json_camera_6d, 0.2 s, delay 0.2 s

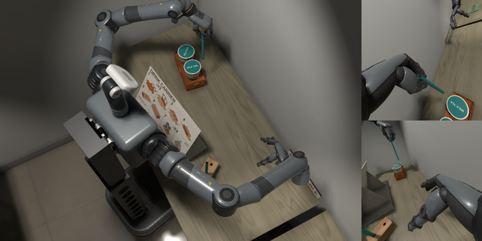R 358 137 1661, -66 13 74, 28 -87 41, 96, tips 17 -13 122, 29 104 124, 6 107 125, -18 107 121. L 103 -391 1748, 9 48 87, -95 -21 21, 3, tips 17 -36 123, 25 -59 125, 6 -53 124, -13 -51 120. Base. Camera 1792, -4 -43 -90
{"right": {"position": [0.358, 0.137, 1.661], "rotation": [-0.697, -0.477, -0.535, 0.282, -0.868, 0.408], "gripper": 0.096, "thumb": [0.017, -0.013, 0.122], "index": [0.029, 0.104, 0.124], "middle": [0.006, 0.107, 0.125], "ring": [-0.018, 0.107, 0.121]}, "left": {"position": [0.103, -0.391, 1.748], "rotation": [-0.285, 0.853, -0.437, -0.954, -0.211, 0.212], "gripper": 0.003, "thumb": [0.017, -0.036, 0.123], "index": [0.025, -0.059, 0.125], "middle": [0.006, -0.053, 0.124], "ring": [-0.013, -0.051, 0.120]}, "base": [0.000, 0.000, 0.000]}

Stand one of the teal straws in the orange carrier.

{"right": {"position": [0.358, 0.137, 1.662], "rotation": [-0.697, -0.477, -0.535, 0.282, -0.869, 0.408], "gripper": 0.096, "thumb": [0.017, -0.013, 0.122], "index": [0.029, 0.106, 0.123], "middle": [0.006, 0.107, 0.125], "ring": [-0.018, 0.107, 0.121]}, "left": {"position": [0.073, -0.423, 1.812], "rotation": [-0.304, 0.848, -0.435, -0.948, -0.222, 0.229], "gripper": 0.000, "thumb": [0.019, -0.043, 0.121], "index": [0.024, -0.051, 0.122], "middle": [0.006, -0.053, 0.124], "ring": [-0.013, -0.052, 0.120]}, "base": [0.000, 0.000, 0.000]}
